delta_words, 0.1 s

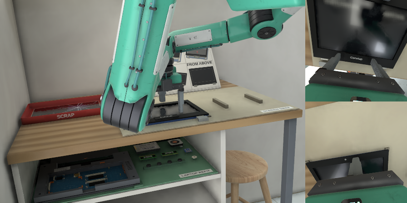R 17 303 1153, 0 100 -1, 97 0 25, 0. L 22 302 984, 0 100 0, 97 0 25, 97. Base. Camera 342, -2 26 96, 100 7 0

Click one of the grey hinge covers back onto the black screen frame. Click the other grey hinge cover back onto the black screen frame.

R right 39 up 13 near 5 tipaway 0 open 1 L left 21 up 15 near 21 tipaway 0 B500500500
